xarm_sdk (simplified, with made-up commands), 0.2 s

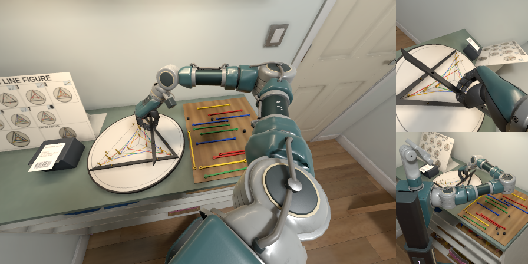R 503 -175 112, 3 4 -100, 45 89 5, 7, tips 16 34 124, 23 57 125, 6 56 125, -10 40 59, -20 38 54. Base. Head -45 51. Camera 107 -58 528, 44 -44 -78, -71 -71 0
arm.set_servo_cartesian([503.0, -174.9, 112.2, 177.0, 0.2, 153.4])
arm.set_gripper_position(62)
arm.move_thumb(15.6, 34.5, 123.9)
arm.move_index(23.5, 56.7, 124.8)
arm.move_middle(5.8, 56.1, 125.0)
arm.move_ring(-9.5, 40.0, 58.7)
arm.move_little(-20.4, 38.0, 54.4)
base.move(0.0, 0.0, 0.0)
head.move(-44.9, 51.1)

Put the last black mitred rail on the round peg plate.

arm.set_servo_cartesian([538.9, -143.8, 110.2, 177.2, 0.6, 143.2])
arm.set_gripper_position(0)
arm.move_thumb(16.6, 51.3, 117.9)
arm.move_index(22.2, 49.6, 122.2)
arm.move_middle(5.2, 48.0, 120.7)
arm.move_ring(-9.7, 40.2, 58.6)
arm.move_little(-19.7, 37.9, 54.7)
base.move(-0.1, 0.1, 0.0)
head.move(-44.8, 51.1)
